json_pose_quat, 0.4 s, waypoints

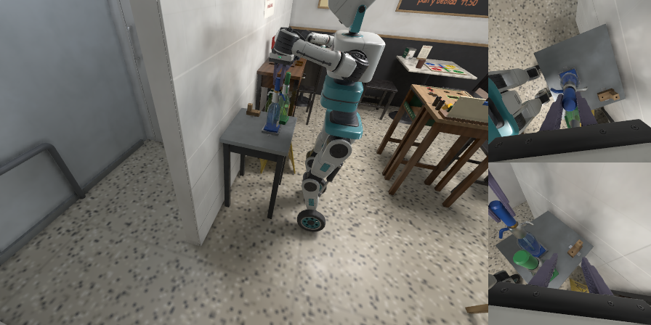R 425 -233 1025, 48 34 -81, 58 -82 0, 60. L 397 -1 1026, 0 0 -100, 98 -21 0, 31. Base. Camera 214 1318 1496, 21 -74 -64, -95 -30 4
{"right": {"position": [0.425, -0.233, 1.025], "rotation": [0.094, -0.907, -0.287, -0.293], "gripper": 0.060}, "left": {"position": [0.397, -0.001, 1.026], "rotation": [0.001, -0.778, -0.629, 0.001], "gripper": 0.031}, "base": [0.000, 0.000, 0.000]}

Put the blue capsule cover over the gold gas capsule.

{"right": {"position": [0.425, -0.232, 1.025]}, "left": {"position": [0.397, -0.001, 1.022], "rotation": [0.001, -0.863, -0.506, 0.001], "gripper": 0.000}}
